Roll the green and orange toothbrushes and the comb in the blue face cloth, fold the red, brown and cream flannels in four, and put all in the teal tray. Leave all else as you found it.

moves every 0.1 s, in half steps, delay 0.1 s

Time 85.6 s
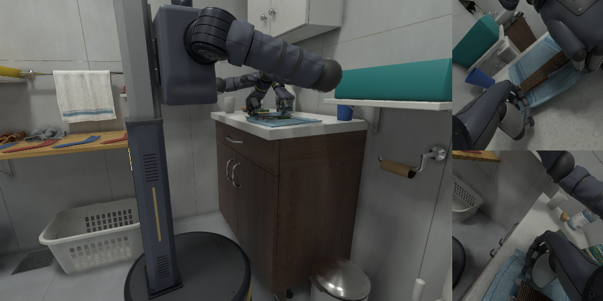C515 R531533512498600505463495593000t518541604i519555607m506545563r490543556l478542551e572495416 L570532528499600504463496593000t518462606i519445606m507455563r490457556l478458551e491495573

R503488490509500504500 L503488490511500505500
R503492492508500503500 L501488491508500503500
L500492493506500502500
R500498497502500501500
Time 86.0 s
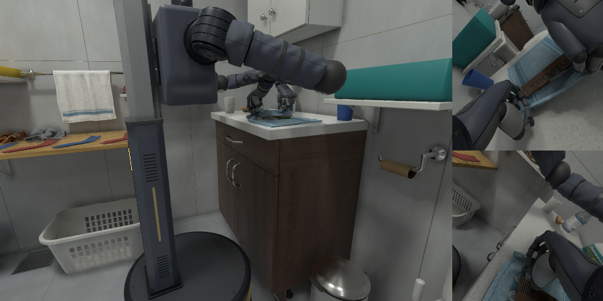C515 R531531511496600509463490592000t518541604i519555607m506545563r490543556l478542551e572496411 L571530527496599509463490592000t518462606i519445606m507455563r490457556l478458551e494493572

hold
R500500500 L500500500
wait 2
R501498498502500501500 L502498497502500501500
R501496496504500501500 L502496494503500502500
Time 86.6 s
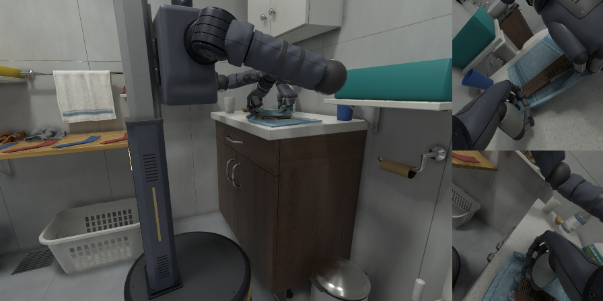C515 R531531511496599510463489592000t518541604i519555607m506545563r490543556l478542551e572496410 L571530526496599510463489592000t518462606i519445606m507455563r490457556l478458551e494492571

R501494491506500502500 L503494490508500503500
R504492488508500503500 L503490485510500503500
R505490486509500504500 L505486479512502504500
R505490486512500504500 L505486476514500505500
